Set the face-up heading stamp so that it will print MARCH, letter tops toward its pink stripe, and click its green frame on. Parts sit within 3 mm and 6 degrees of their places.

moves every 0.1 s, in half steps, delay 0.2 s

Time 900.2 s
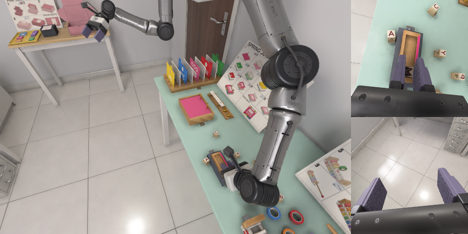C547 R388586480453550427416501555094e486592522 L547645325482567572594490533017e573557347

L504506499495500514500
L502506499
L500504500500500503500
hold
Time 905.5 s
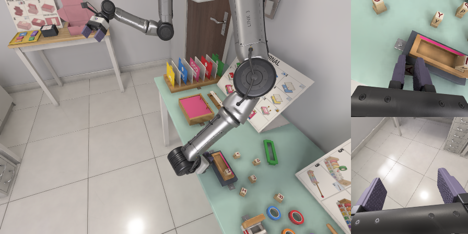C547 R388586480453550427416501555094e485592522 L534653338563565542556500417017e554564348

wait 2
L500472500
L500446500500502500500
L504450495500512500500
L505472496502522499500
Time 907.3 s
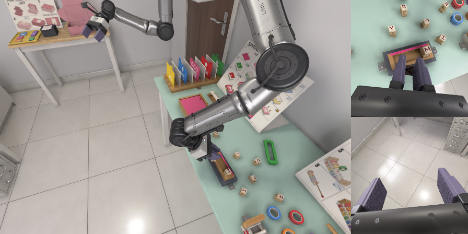C547 R387586480453550427416501555094e485592522 L539638333575565489485500401017e564552339

L513494487500536500500
L513496487500538500500
L513496487500538500500
L513496487500536500500
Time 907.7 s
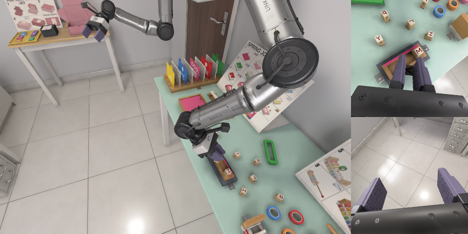C547 R388586480453550427416501555094e485592522 L542637330569565469459500409017e566548338

L513498487500536500500
L511500489500536500500
L514500489500536500500
L511502489500538500500
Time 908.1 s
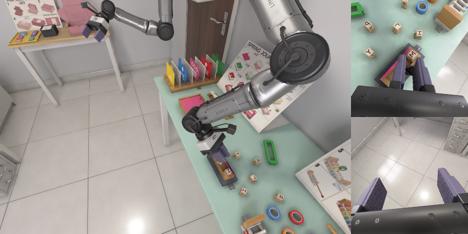C547 R387586480453550427416501555094e485592522 L545636328558565451436500423017e570545337

L511504489500538500500
L510506490500536500500
L508510491500536500500
L505512494500536500500
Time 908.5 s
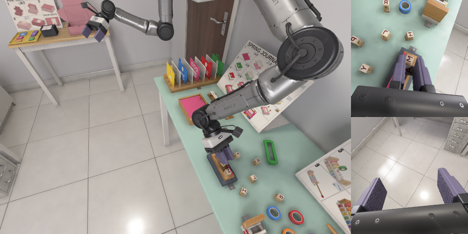C547 R388586480453550427416501555094e485592522 L548637325543565437417500444017e573541336

L502510496500530500500
L500508497500520500500
L500506497500510500500
L500502500
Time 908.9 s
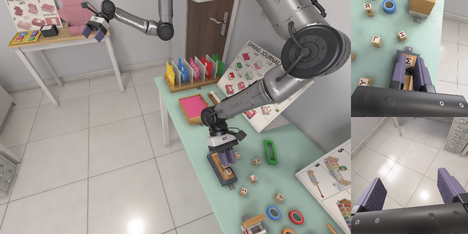C547 R388586480453550427416501555094e485592522 L548639324527565429406500465017e575540336

hold
hold
hold
L499504498503500490500
L499508498505500484500e482510499
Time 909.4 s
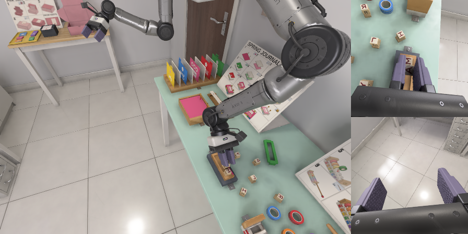C547 R388586480453550427416501555094e485592522 L549640324525565428405500467017e575540336

L497512500506500485500
L497512500
L500512500500500497500
L501512502
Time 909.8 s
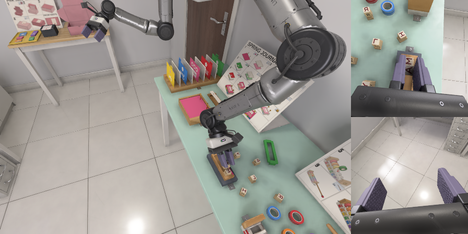C547 R387586480453550427416501555094e486591522 L548641323530565430406509468017e573541336

L500512500
L500510500
L497508500
hold
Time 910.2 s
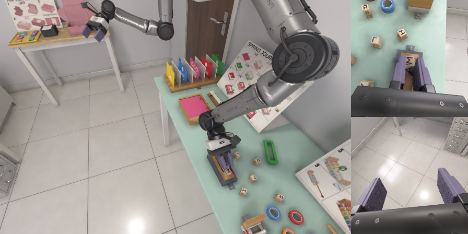C547 R388586480453550427416501555094e486592522 L548644324531565430406510467017e572544337

L497504500498500504500
L502506499496500508500
L504508499495500514500
L504508499495500516500
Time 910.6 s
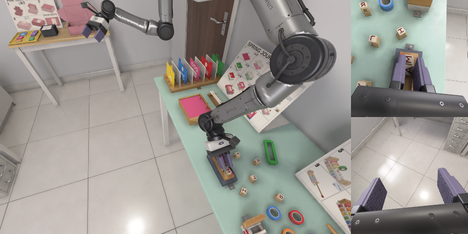C547 R387586480453550427416501555094e486592522 L548645323531565430406509467017e571545338

L503506498
hold
hold
L500502500500500500512
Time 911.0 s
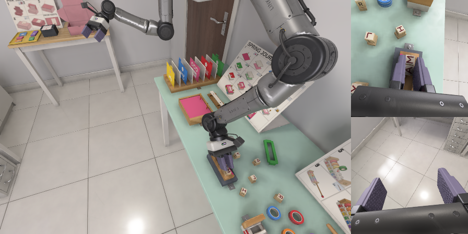C547 R388586480453550427416501555094e486592522 L549646323525565428405500467017e573545338

hold
hold
hold
hold
hold
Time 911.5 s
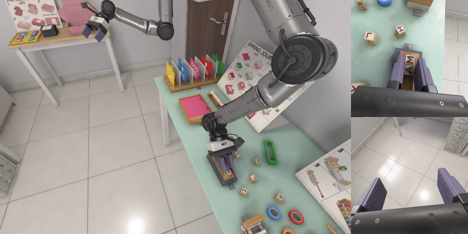C547 R388586480453550427416501555094e486592522 L549647323525565428405500467025e573545338

hold
hold
L500480500
L503464498500502500511
L517462489498512501500
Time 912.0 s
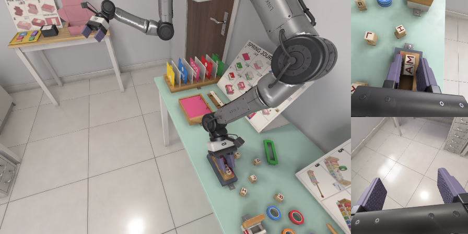C547 R388586480453550427416501555094e486592522 L549646323525565428405500467029e572545338

L534472481498524501500
L549482475499534498500
L558488470499538498500
L561492468498538501500
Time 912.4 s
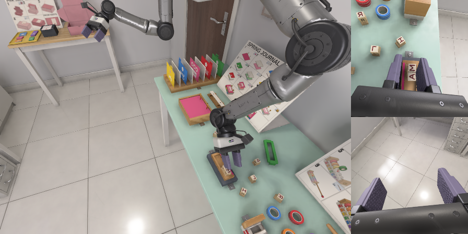C547 R388586480453550427416501555094e486592522 L553639321515565425402499479030e576537336

L562496469498538501500
L561498471499540498500
L561500471499540498500
L561502471500538500500
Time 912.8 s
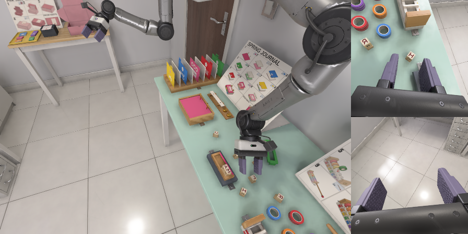C547 R388586480453550427416501555094e486592522 L566638314494564423400499508040e582530335

L561506471498538501500
L558508470498538501500
L558512470500538500500
L555518470498538501500
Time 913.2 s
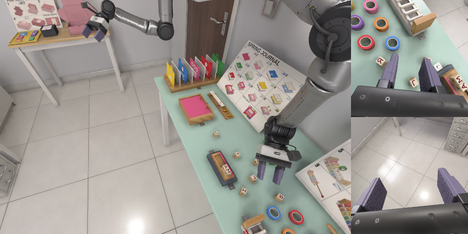C547 R388586480453550427416501555094e486592522 L579639307472563427407500536040e585528336

L552524472498538501500
L535528480500532500500
L519528488500522500500
L504518492
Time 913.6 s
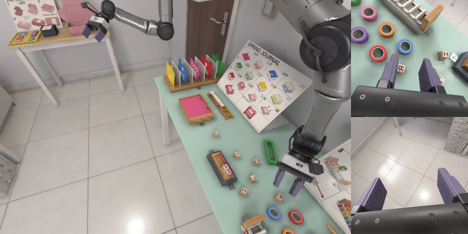C547 R388586480453550427416501555094e486592522 L591643301452562438420499560040e587536341

L500506497499502498500
L500500497499500498500
hold
hold
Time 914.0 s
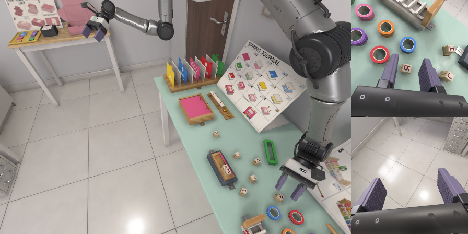C547 R387586480453550427416501555094e486592522 L592646300448562441425500566040e587543345

L497506500500510500494
L496514498500520500500
L493524498500516500500
L493530498
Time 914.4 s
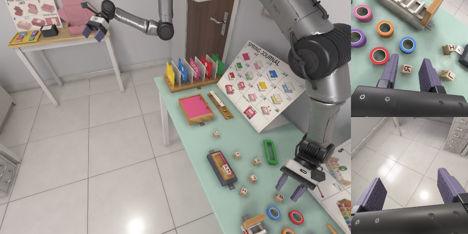C547 R388586480453550427416501555094e486592522 L592647299445562444428500570040e586544345

L495528496
L499520498
L502510499
L502504499
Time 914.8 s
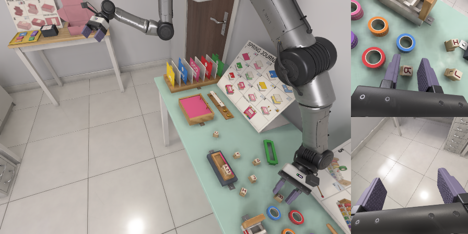C547 R387586480453550427416501555094e486592522 L590652299442562447432499573034e584554352

hold
L500500500500500500466
hold
hold
hold
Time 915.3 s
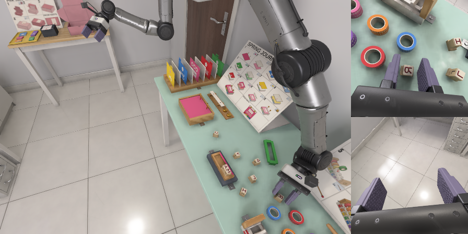C547 R388586480453550427416501555094e486592522 L591653299443562447432499573034e584556354

hold
hold
hold
hold
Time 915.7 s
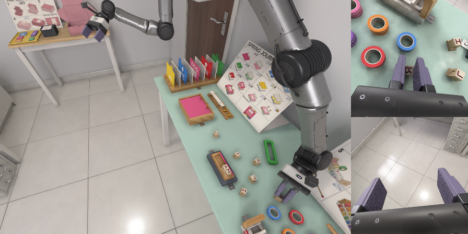C547 R388586480453550427416501555094e486592522 L591653299443562447432500573017e584556354

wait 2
L500472500
L500444500500498500500
L490438500500488500500
L477454513500478500500
L460470526501468502500e497432460
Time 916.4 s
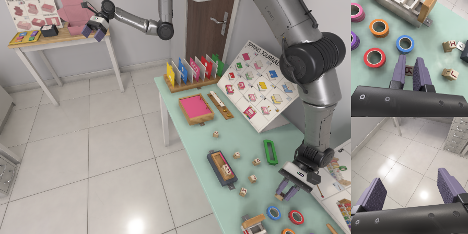C547 R388586480453550427416501555094e486592522 L591646299444562445430500572017e586542344

L452476530501464502500e493446468
L449480529500464500500
L449484532500464500500
L447488533500464500500
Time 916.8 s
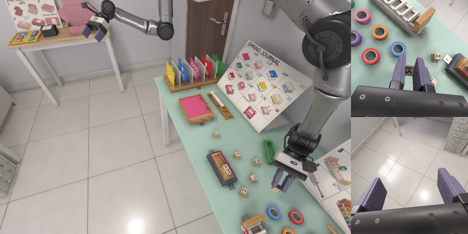C547 R387586480453550427416501555094e486592522 L583640303456562435417500556017e586532338

L446492535500464500500
L447492533500464500500
L449494535500464500500
L449496535500464500500
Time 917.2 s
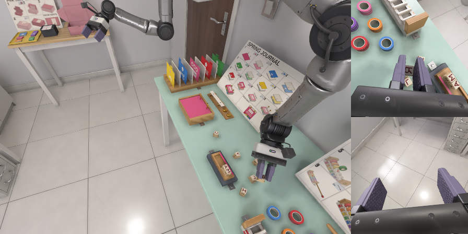C547 R388586480453550427416501555094e486592522 L572637310475562426405500531017e584527335

L446498535498462501500
L447500536500462500500
L449502535500464500500
L449506535500464500500
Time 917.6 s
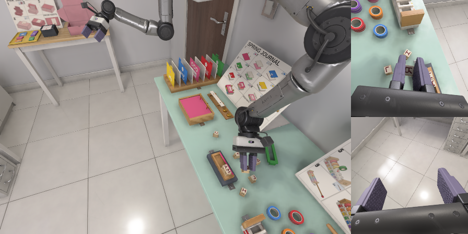C547 R388586480453550427416501555094e486592522 L561636318496562422400500504017e582530335

L451510535500464500500
L462514529500470500500
L476516518500478500500
L491510507
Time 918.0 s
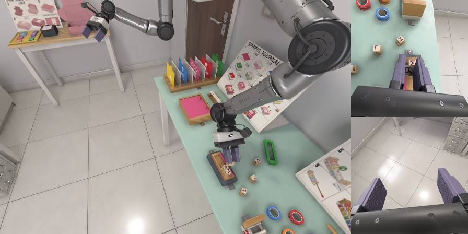C547 R387586480453550427416501555094e486592522 L549637326520562424403500475017e576541337

L497504502500496500500
hold
L499500498
hold
